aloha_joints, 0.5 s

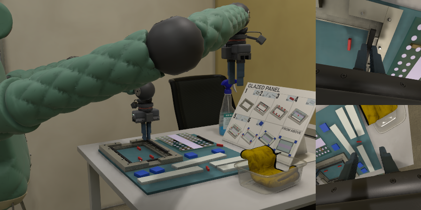R joints 114 37 -98 87 -72 98 -129, 845 -190 334, 0 0 -100, -3 -100 0, 46. L joints 103 55 -108 121 92 -80 -19, 657 242 58, 0 1 -100, 99 12 0, 9. Torso joints 490. Camera 233 -1226 476, 31 93 -18, 95 -32 -3
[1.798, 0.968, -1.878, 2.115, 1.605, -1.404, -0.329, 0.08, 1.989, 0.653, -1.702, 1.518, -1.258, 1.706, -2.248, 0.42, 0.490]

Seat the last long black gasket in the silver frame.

[1.792, 0.965, -1.889, 2.112, 1.598, -1.390, -0.329, 0.05, 1.989, 0.654, -1.702, 1.519, -1.259, 1.705, -2.247, 0.42, 0.490]
